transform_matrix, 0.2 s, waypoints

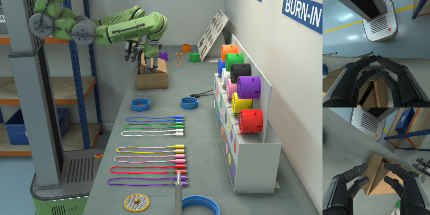R 437 -159 135, -17 45 -88, -29 83 48, 36, tips 19 -26 146, 18 26 147, -18 26 146, -18 -26 146. L 381 136 88, -23 -33 -92, 27 88 -38, 0, tips 18 6 147, 18 -6 147, -18 -8 147, -18 5 147. Base. Camera 289 -1610 608, 13 89 -43, 99 -16 -2
right matrix: -0.942 -0.290 -0.168 0.437 -0.335 0.828 0.450 -0.159 0.008 0.481 -0.877 0.135; gripper: 0.036; thumb: 0.019 -0.026 0.146; index: 0.018 0.026 0.147; middle: -0.018 0.026 0.146; ring: -0.018 -0.026 0.146
left matrix: -0.936 0.269 -0.228 0.381 0.334 0.884 -0.328 0.136 0.113 -0.383 -0.917 0.088; gripper: 0.000; thumb: 0.018 0.006 0.147; index: 0.018 -0.006 0.147; middle: -0.018 -0.008 0.147; ring: -0.018 0.005 0.147
base: 0.000 0.000 0.000

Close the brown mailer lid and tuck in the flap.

right matrix: -0.911 -0.350 -0.217 0.431 -0.411 0.729 0.547 -0.171 -0.034 0.588 -0.808 0.106; gripper: 0.028; thumb: 0.019 -0.022 0.146; index: 0.018 0.020 0.147; middle: -0.018 0.022 0.146; ring: -0.018 -0.021 0.146
left matrix: -0.901 0.312 -0.303 0.389 0.419 0.808 -0.414 0.159 0.115 -0.499 -0.859 0.082; thumb: 0.018 0.001 0.145; index: 0.018 0.001 0.144; middle: -0.018 -0.002 0.144; ring: -0.018 -0.001 0.144
